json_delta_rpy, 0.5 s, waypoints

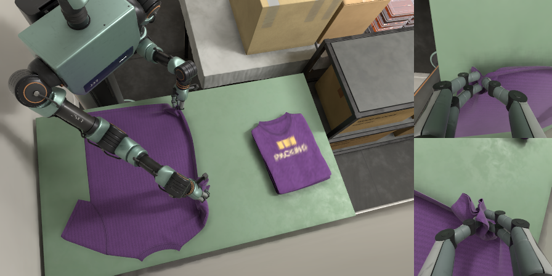R 641 -54 97, 27 33 -91, 96 -21 21, 1, tips 0 -9 144, 12 9 145, -12 9 145. L 286 173 50, 2 -27 -96, 88 -45 15, 0, tips 0 6 145, 12 -13 145, -12 -7 147. Base. Camera 719 -263 1364, -16 30 -94, 75 66 8

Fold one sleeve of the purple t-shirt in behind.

{"right": {"position": {"x": 0.0, "y": 0.0, "z": -0.1}, "rotation": {"roll": 0.0, "pitch": -0.1, "yaw": 0.1}, "grip": 0.00, "thumb": {"thumb_x": 0.0, "thumb_y": 2.2, "thumb_z": -0.8}, "index": {"index_x": 0.0, "index_y": -1.9, "index_z": -0.7}, "middle": {"middle_x": 0.0, "middle_y": -2.6, "middle_z": -0.9}}, "left": {"position": {"x": 0.0, "y": 0.0, "z": -0.1}, "thumb": {"thumb_x": 0.0, "thumb_y": -5.2, "thumb_z": -2.5}, "index": {"index_x": 0.0, "index_y": -0.1, "index_z": -0.2}, "middle": {"middle_x": 0.0, "middle_y": 6.4, "middle_z": -2.7}}, "base": {"forward": -24.1, "left": 8.2, "turn_left": -5.5}}
